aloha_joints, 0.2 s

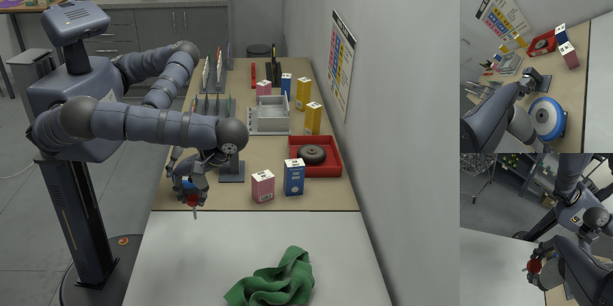R joints 127 33 -145 60 149 -115 -152, 508 -350 185, 0 0 -100, -96 29 0, 25, tips 15 25 124, 24 65 126, 7 66 125, -10 43 56, -22 42 51. L joints 112 -17 -99 84 95 -110 149, 417 -120 110, 0 0 -100, -59 -81 0, 96, tips 16 21 118, 21 -114 121, 4 -116 120, -13 -116 116, -28 -112 97. Torso joints 631. Base. Camera 776 -1053 801, -20 81 -55, 98 22 -3
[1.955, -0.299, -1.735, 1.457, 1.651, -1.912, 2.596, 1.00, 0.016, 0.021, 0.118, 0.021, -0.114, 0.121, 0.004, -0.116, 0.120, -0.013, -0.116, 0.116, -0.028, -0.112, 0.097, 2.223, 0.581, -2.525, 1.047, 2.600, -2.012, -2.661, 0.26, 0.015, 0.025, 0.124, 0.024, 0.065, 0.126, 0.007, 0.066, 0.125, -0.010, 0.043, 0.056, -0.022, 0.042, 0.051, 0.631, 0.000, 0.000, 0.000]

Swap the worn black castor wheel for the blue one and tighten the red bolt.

[1.885, -0.299, -1.737, 1.469, 1.591, -1.921, 2.621, 1.00, 0.016, 0.020, 0.119, 0.021, -0.113, 0.120, 0.004, -0.114, 0.121, -0.013, -0.114, 0.118, -0.028, -0.110, 0.098, 2.225, 0.581, -2.525, 1.047, 2.600, -2.013, -2.660, 0.11, 0.018, 0.047, 0.117, 0.022, 0.051, 0.122, 0.006, 0.057, 0.121, -0.010, 0.043, 0.056, -0.021, 0.042, 0.051, 0.631, 0.000, 0.000, 0.000]
